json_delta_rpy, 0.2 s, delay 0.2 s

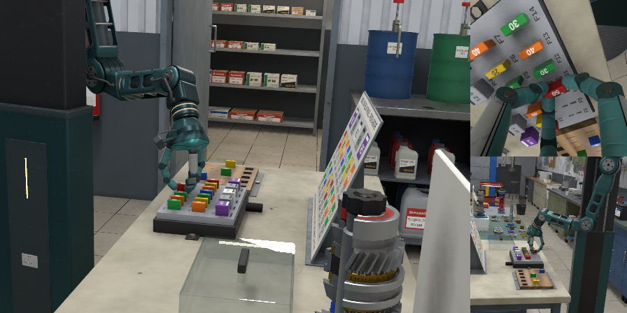R -80 -374 76, 4 -1 -100, 74 67 3, 18, tips 0 -9 152, 25 15 152, -11 6 153. Base. Camera -1278 -896 480, 92 31 -25, 33 -94 5

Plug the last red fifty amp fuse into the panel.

{"arm": {"position": {"x": -0.2, "y": 0.0, "z": -3.7}, "rotation": {"roll": -1.2, "pitch": -0.3, "yaw": 0.0}, "grip": 0.02, "thumb": {"thumb_x": 0.0, "thumb_y": 4.2, "thumb_z": -2.9}, "index": {"index_x": -5.2, "index_y": -2.3, "index_z": -3.4}, "middle": {"middle_x": 4.5, "middle_y": -3.0, "middle_z": -5.0}}}
